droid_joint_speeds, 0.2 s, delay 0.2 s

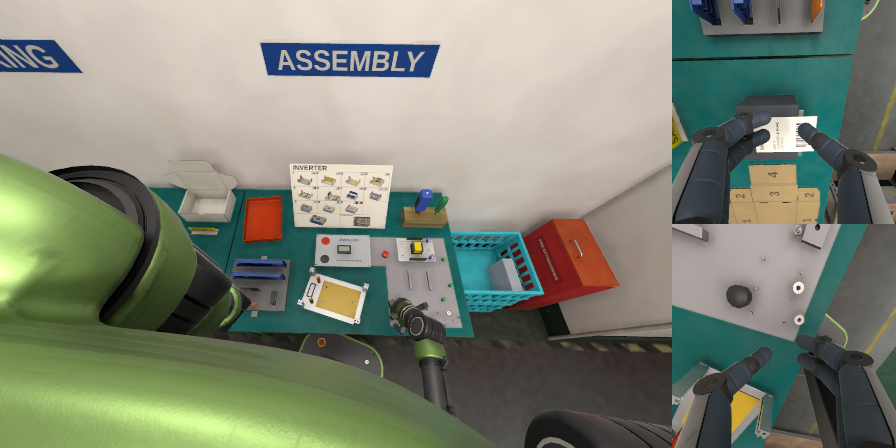R joints -14 -28 102 29 -42 134, 299 -129 64, -1 1 -100, -73 -69 0, 26, tips 0 -22 145, 12 21 147, -12 21 147. L joints 75 10 81 -37 -108 -68, 125 635 150, 0 0 -100, -97 -23 0, 29, tips 0 24 145, 12 -22 146, -12 -22 146. Torso joints 810. Base. Camera 92 25 1015, 45 17 -87, 36 -93 0

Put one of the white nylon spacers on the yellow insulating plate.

[0.05, -0.01, -0.04, -0.34, 0.15, 0.51, 0.80, 0.000, 0.000, 0.000, 0.000, 0.000, 0.000, 0.000, 0.000, 0.000, 0.00, 0.00, 0.00, 0.00, 0.00, 0.00, 0.77, 0.000, 0.000, 0.000, 0.000, 0.000, 0.000, 0.000, 0.000, 0.000, 0.000, 0.000, 0.000, 0.00]
